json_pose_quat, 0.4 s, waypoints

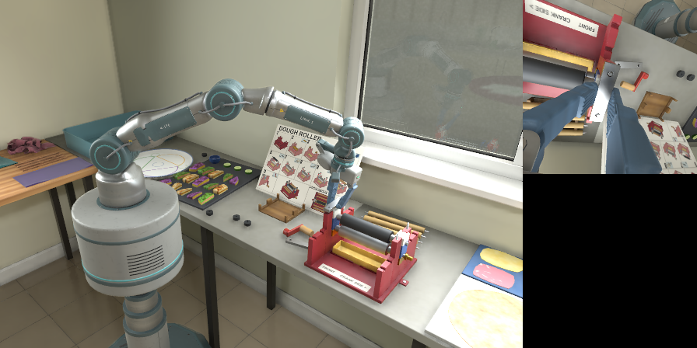R -392 -561 187, 17 5 -98, 94 29 17, 21. Base. Camera -1252 244 838, 77 -48 -43, -53 -85 0
{"arm": {"position": [-0.392, -0.561, 0.187], "rotation": [0.054, 0.590, 0.802, 0.069], "gripper": 0.021}, "base": [0.000, 0.000, 0.000]}

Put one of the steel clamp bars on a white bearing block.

{"arm": {"position": [-0.392, -0.562, 0.177], "rotation": [0.051, 0.590, 0.803, 0.067], "gripper": 0.031}}
